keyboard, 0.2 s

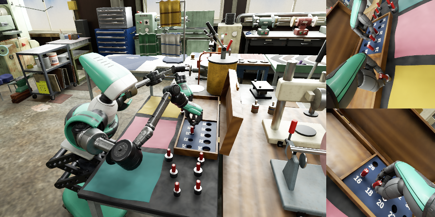R 132 547 860, 2 100 7, 100 -3 5, 1, tips 15 36 124, 23 58 126, 5 46 121, -10 43 56, -22 41 51. L 92 558 1045, -1 100 0, -32 -1 95, 2, tips 15 -34 125, 16 -57 126, 6 -44 71, -10 -40 64, -21 -39 57. Base. Camera 606, -2 47 88, 100 3 0

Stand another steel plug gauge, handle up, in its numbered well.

R> f2 x1 L> x2 middle 0 0 -1 ring 0 0 -1 little 0 -1 -2
